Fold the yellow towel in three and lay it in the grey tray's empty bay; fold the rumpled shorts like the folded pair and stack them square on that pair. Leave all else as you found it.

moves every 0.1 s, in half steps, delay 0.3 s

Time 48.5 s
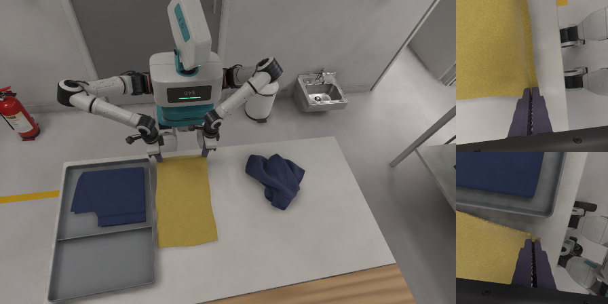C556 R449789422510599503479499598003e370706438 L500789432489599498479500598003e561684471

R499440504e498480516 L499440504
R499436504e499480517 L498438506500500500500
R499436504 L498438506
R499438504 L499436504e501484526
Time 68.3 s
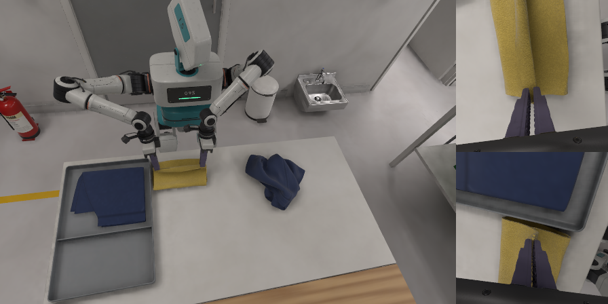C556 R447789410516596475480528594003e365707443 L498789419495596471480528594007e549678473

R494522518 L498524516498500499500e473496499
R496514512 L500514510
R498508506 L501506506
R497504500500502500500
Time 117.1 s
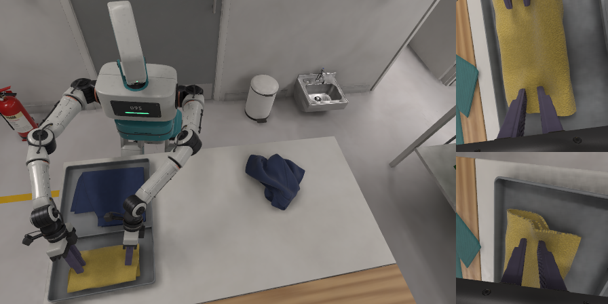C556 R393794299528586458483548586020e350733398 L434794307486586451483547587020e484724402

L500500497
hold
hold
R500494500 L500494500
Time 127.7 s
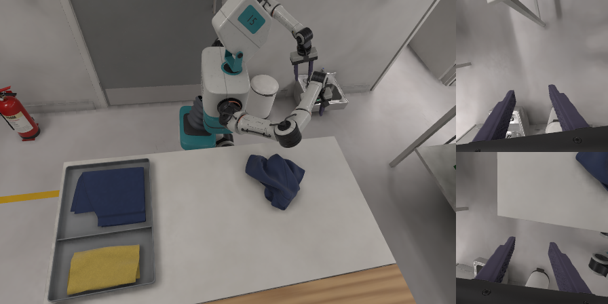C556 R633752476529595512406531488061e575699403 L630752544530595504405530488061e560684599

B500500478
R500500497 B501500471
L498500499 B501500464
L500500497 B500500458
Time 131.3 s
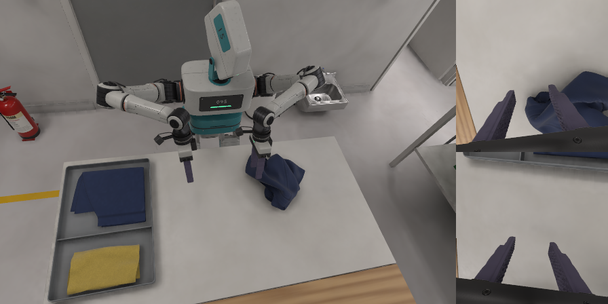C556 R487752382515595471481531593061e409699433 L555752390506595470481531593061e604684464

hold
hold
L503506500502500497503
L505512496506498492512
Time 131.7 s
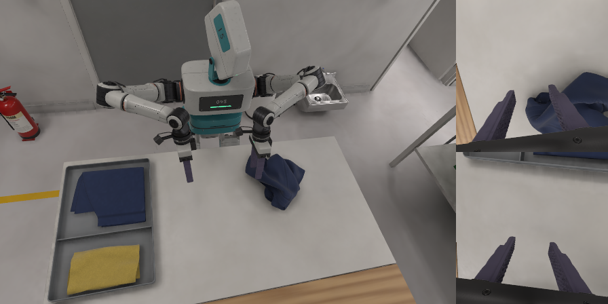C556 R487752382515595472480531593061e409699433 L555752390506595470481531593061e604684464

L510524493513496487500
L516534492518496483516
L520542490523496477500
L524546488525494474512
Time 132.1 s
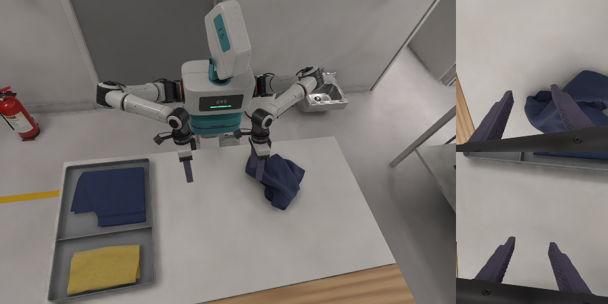C556 R487752382515595472481531593061e409699433 L556755390511596475482527594073e601685460

L524548488525494471500
L524548488523494473510
L521542489522496474500
L517534491519496479503
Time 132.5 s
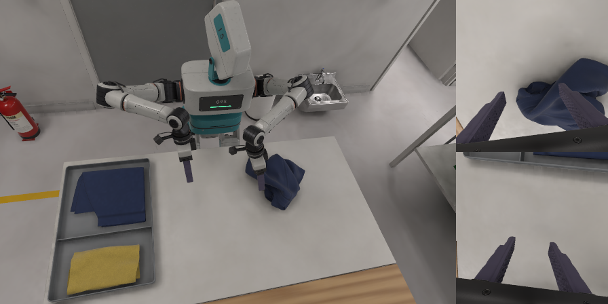C556 R487752382515595472481531593061e409699433 L561764388530595493481513597097e588691449

L512524494514496485500
L507514498507498490500
L503506500
L501502498
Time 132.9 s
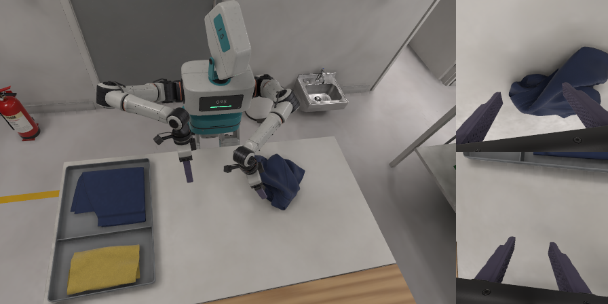C556 R487752382515595472481531593061e409699433 L565772386544589509479501598110e577700441

L500500500500500500500
L500500500
hold
L501500498500500500497
L507500498499498502500
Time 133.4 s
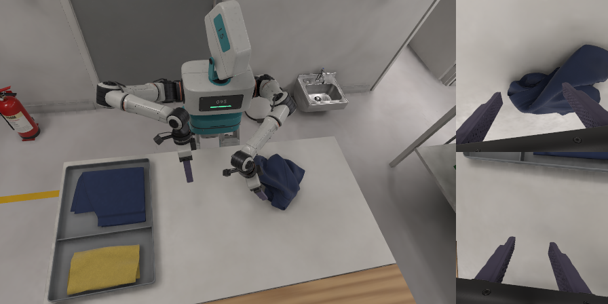C556 R487752382515595472481531593061e409699433 L565773385546588510479500598110e576701440

L516502495498496506500
L533502493494490511492
L546502490492486514482
L555502484491482518500
L558502484489482522490e564496518
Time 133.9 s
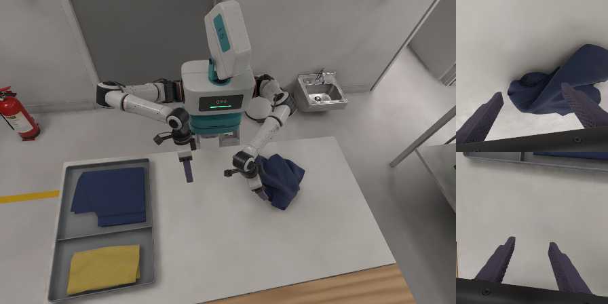C556 R487752382515595472481531593061e409699433 L568773385543590510477501597100e580701441

L557504485489480522500e569500522
L554502486489480522491e572516517
L552504484489480522500
L548508486489480522497
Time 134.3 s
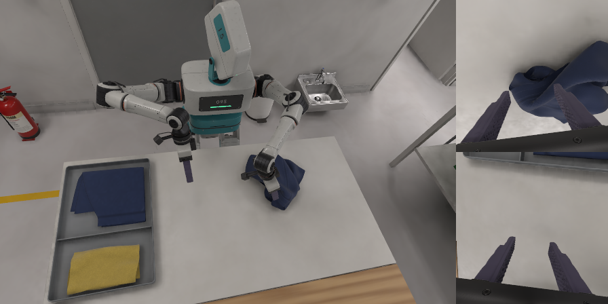C556 R487752382515595472481531593061e409699433 L580774382529595507463504593079e594700444

L544524488491480521500
L541544489494480521500
L529556492495484516500
L514558495496490512500
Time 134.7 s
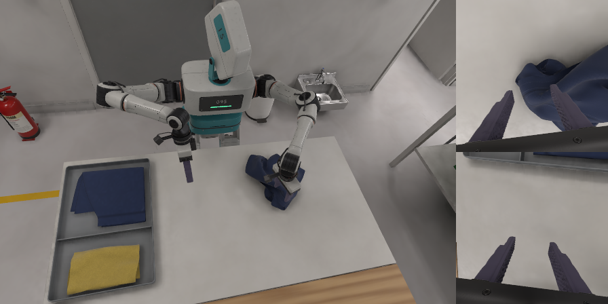C556 R487752382515595472481531593061e409699433 L589775379514599503451504587067e605703448

L503556500
L500550500
L500538500500500500500
L500522500
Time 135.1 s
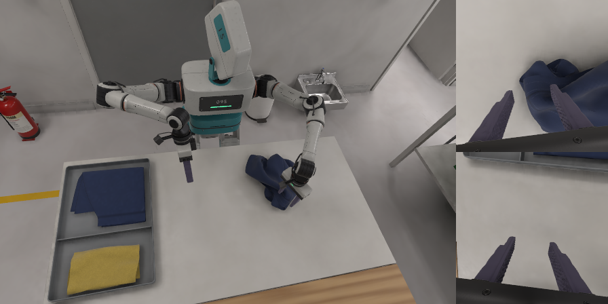C556 R487752382515595472481531593061e409699433 L596787377500600500440500580067e614712449

L500510500
hold
hold
hold
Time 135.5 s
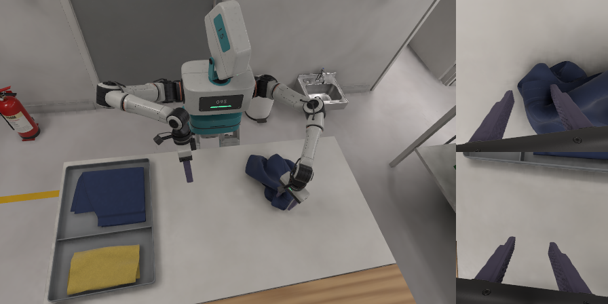C556 R487752382515595472481531593061e409699433 L596794377500600500440500580067e615714449

L500502500
hold
L500504500
hold
L500504500
hold
L500504500
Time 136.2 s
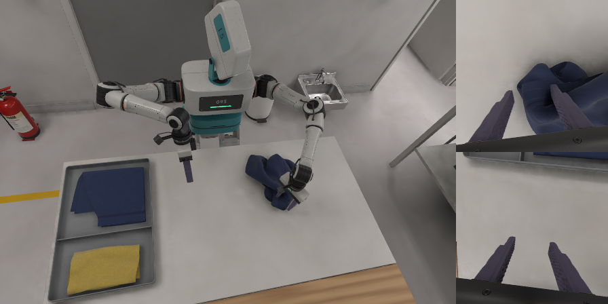C556 R487752382515595472481531593061e409699433 L596795377500600500440500580067e615714449

hold
hold
L500502500
L500504500
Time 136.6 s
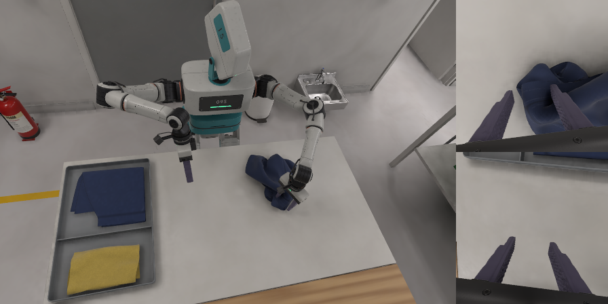C556 R487752382515595472481531593061e409699433 L596795377500600500440500580067e615715449

hold
hold
L500502500
hold
hold
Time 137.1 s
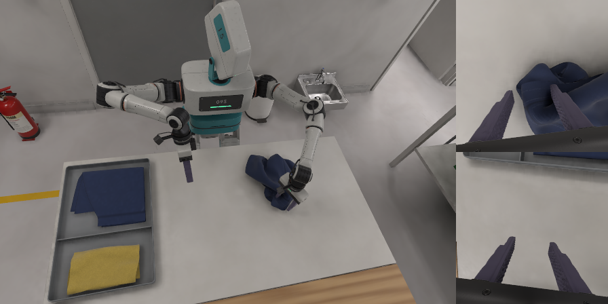C556 R487752382515595472481531593061e409699433 L596796377500600500440500580067e615715449

L501502498
hold
L500502500500500500492
L499502502
L498502503500500500484
hold
L499500502500500500485
L499500502
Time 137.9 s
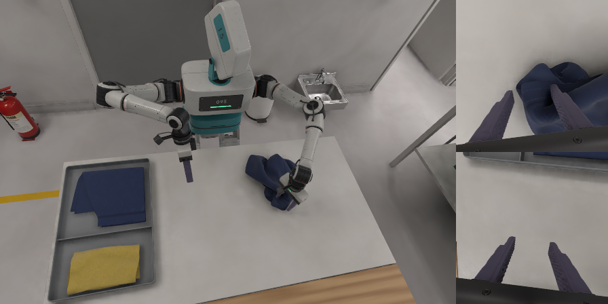C556 R487752382515595472481531593061e409699433 L595796377500600500440500580067e615715449

L499500502498500499490
L499500502
L498500503500500500494
hold
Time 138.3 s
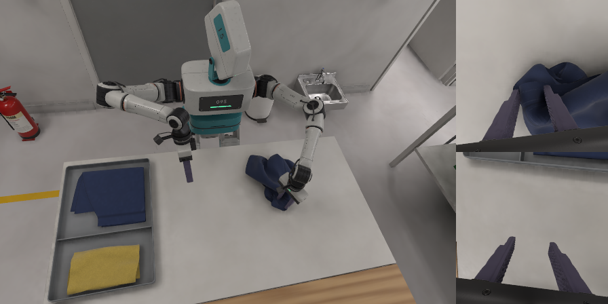C556 R487752382515595472481531593061e409699433 L595796378500600500440500580035e615715449

L499500502500500500493
L498500503
L499500504500500500492
hold
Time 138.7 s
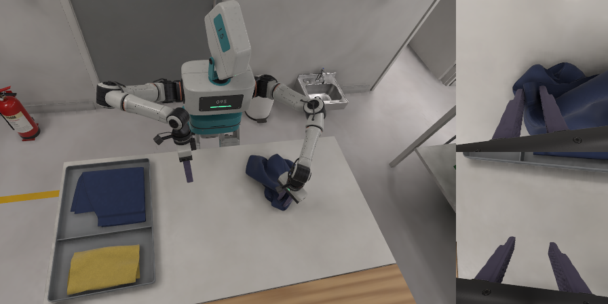C556 R487752382515595472481531593061e409699433 L595796378500600500440500580021e615714449

L499500502500500500495
hold
L499500502500500500495
L498500503500500500495
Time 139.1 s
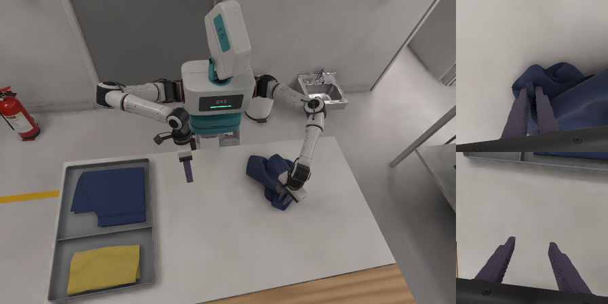C556 R487752382515595472481531593061e409699433 L594796379500600500440500580010e616714450

hold
hold
hold
hold
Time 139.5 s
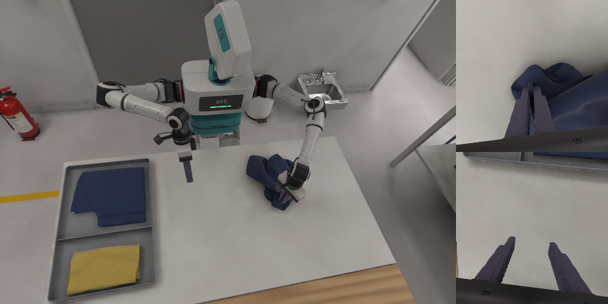C556 R487752382515595472481531593061e409699433 L594796379500600500440500580008e616714450

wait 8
L499496502
L499488502
L499478502
L498470503
L496460505
L496454505
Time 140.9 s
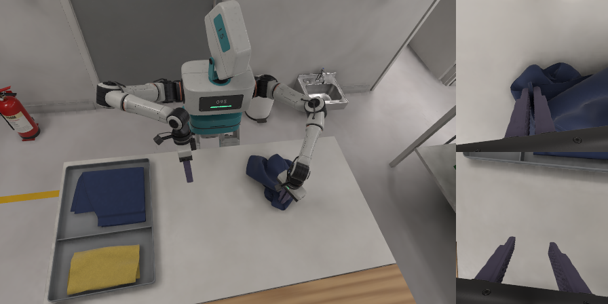C556 R487752382515595472481531593061e409699433 L594795380500600500440500580008e616713450

L496454505
L496454505
L496458505
L498464503
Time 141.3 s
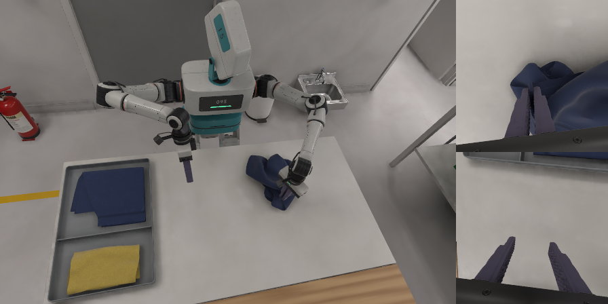C556 R487752382515595472481531593061e409699433 L593785381500600500440500580008e616709452

L498476503
L499486502
L500492500
hold
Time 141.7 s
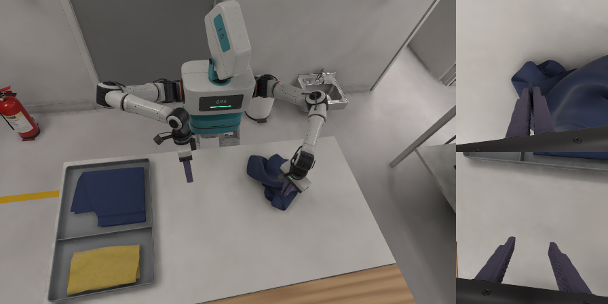C556 R487752382515595472481531593061e409699433 L592777382500600500440500580006e615706453

hold
hold
hold
L498490503499498502500
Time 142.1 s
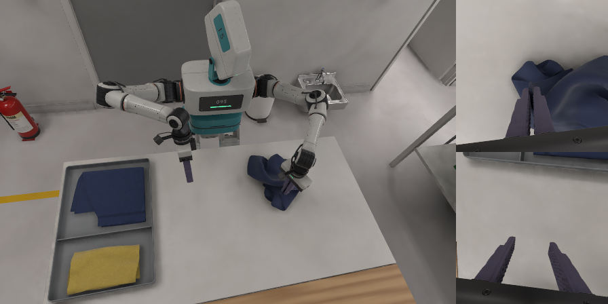C556 R487752382515595472481531593061e409699433 L592775382500600500440500580006e615706453

L498478506496494505500
L494456511491490508500e519478532
L491436516487486513500e526472545
L488418519483482515500e532472554
L488410519481480518500e531472559
L487408517481480518500
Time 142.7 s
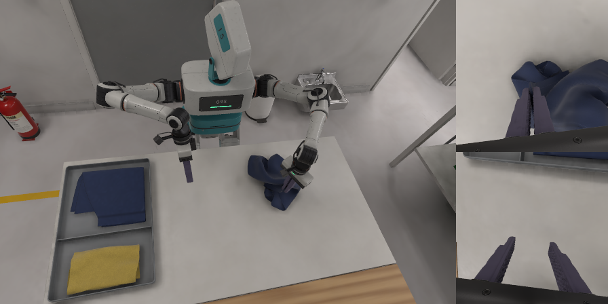C556 R487752382515595472481531593061e409699433 L592771383497600496437501577006e617703457

L487408517483480519500
L486410515483480519500
L486410512481480518500
L486412509478480516500
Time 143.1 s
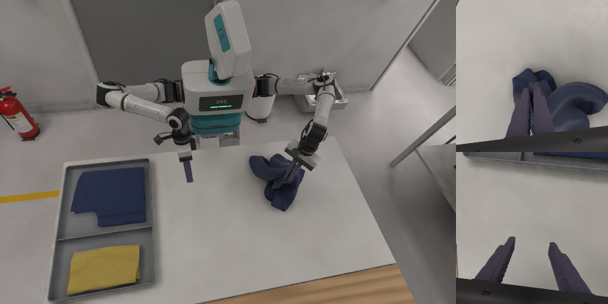C556 R487752382515595472481531593061e409699433 L588749387485597479425502566006e625697472

L487412507477480513500
L486414505476480512500e504482544
L486414502474480511500e502480544
L484416501474478511500
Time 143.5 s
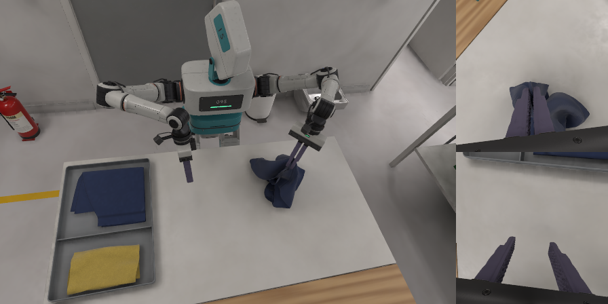C556 R487752382515595472481531593061e409699433 L586732390477590464416501555006e628695480

L484418501474478511500
L480418500474480511500e501494521
L480416500473480509500e503500510
L480416500473480509500e498496506
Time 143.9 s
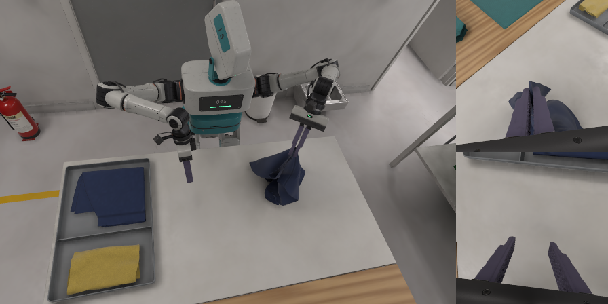C556 R487752382515595472481531593061e409699433 L582711390478578442408503538006e629691491

L481414498473480509500e493492502
L481410498473480509500e490488497
L481410498474482508500e487488490
L480408497474482505500e479480491
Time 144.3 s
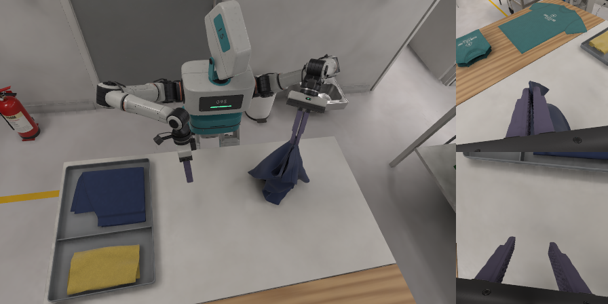C556 R487752382515595472481531593061e409699433 L578693390483563424403502523006e628690492

L481408498473482502500e474478488
L477404500473484499500
L478402499473484499500e466472489
L478400499473484499500e461472485
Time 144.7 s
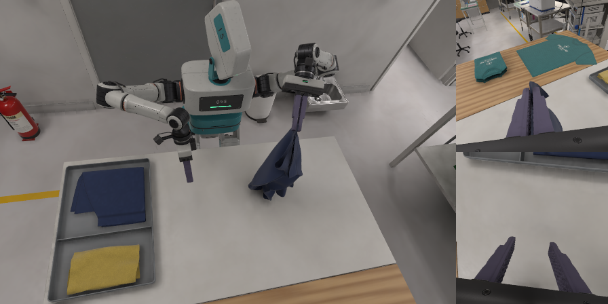C556 R487752382515595472481531593061e409699433 L574674390492547412400500509005e624685490

L478404499473484499500e457470487
L478410499474484501500e458474486
L481422498477488500500e462480484
L488444499484492501500
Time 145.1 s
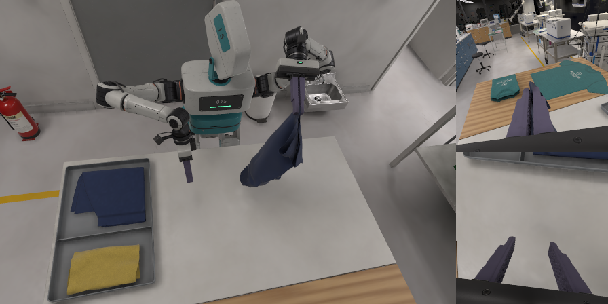C556 R487752382515595472481531593061e409699433 L569653390503529404400501497005e615679487

L493466500490494500500
L497482500
hold
hold
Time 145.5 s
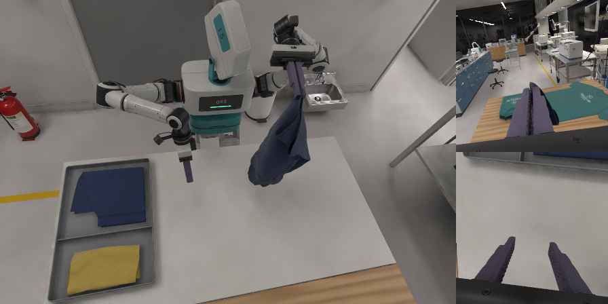C556 R487752382515595472481531593061e409699433 L566638389511516402401500489005e608675485

hold
hold
hold
hold
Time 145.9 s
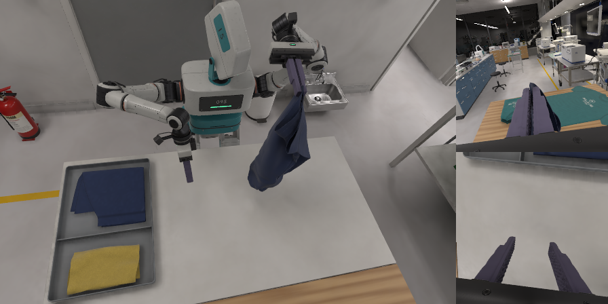C556 R487752382515595472481531593061e409699433 L566637389512514402401500488005e608675485

hold
L500500500497500500500
hold
hold
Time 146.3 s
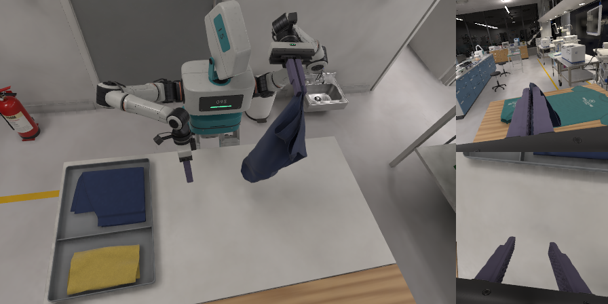C556 R487752382515595472481531593061e409699433 L566637389512514402401500488005e608675485

hold
L499498502
hold
hold
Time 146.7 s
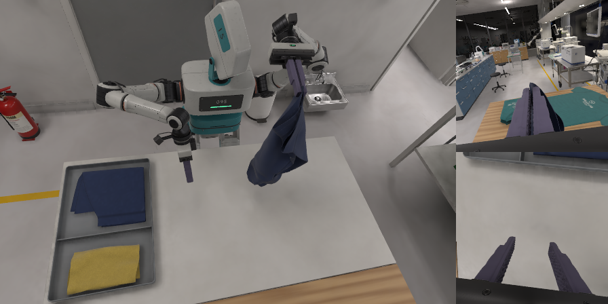C556 R487752382515595472481531593061e409699433 L566637389511514402401499488005e608675485

hold
hold
hold
hold
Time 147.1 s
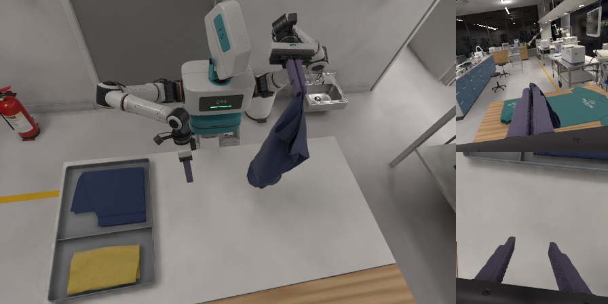C556 R487752382515595472481531593061e409699433 L566637389511514402401500488005e608675485

hold
hold
hold
hold
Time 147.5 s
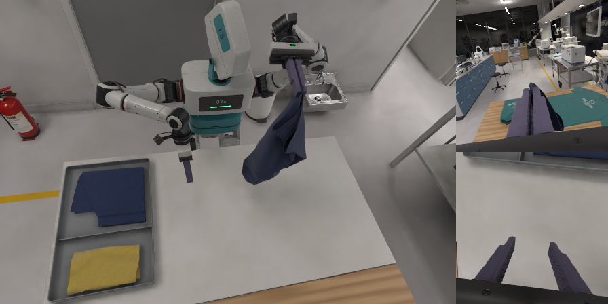C556 R487752382515595472481531593061e409699433 L565637389511514402401500488005e608675485

hold
hold
hold
hold
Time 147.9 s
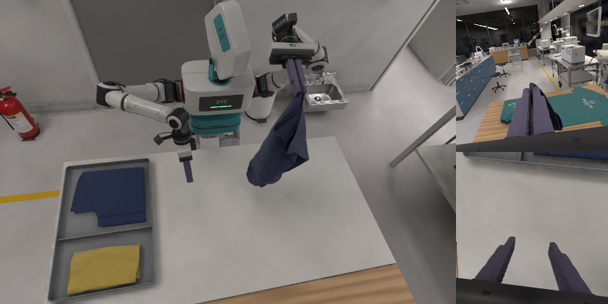C556 R487752382515595472481531593061e409699433 L565637389511513402401500488005e608675485

hold
hold
hold
hold
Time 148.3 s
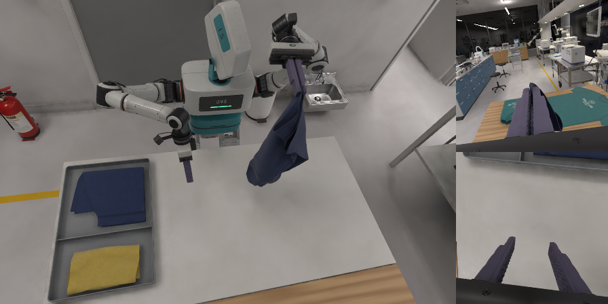C556 R487752382515595472481531593061e409699433 L565637389511513402401500488005e608675485

hold
hold
hold
hold
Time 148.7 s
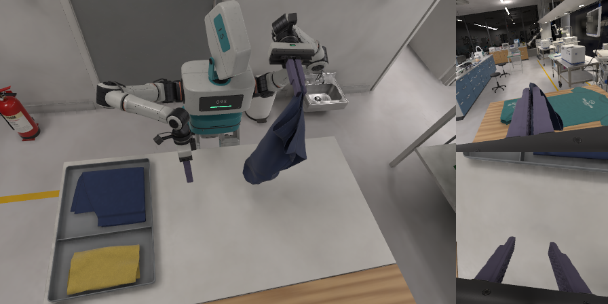C556 R487752382515595472481531593061e409699433 L565637389511514402401500488005e608675485

hold
hold
hold
hold
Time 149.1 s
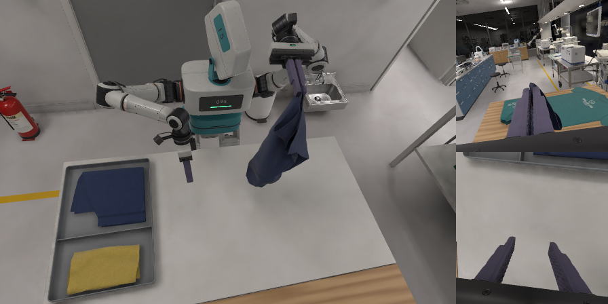C556 R487752382515595472481531593061e409699433 L565637389511514402401500488005e608675485

hold
hold
hold
hold
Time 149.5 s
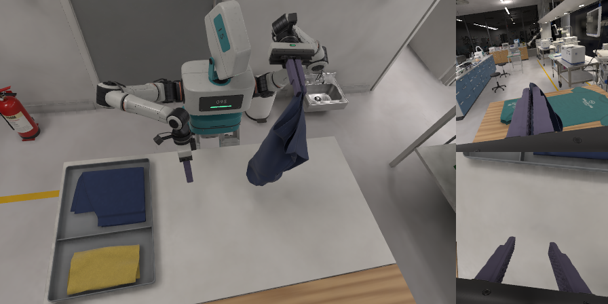C556 R487752382515595472481531593061e409699433 L565637389511513402401500488005e608675485

hold
hold
hold
hold
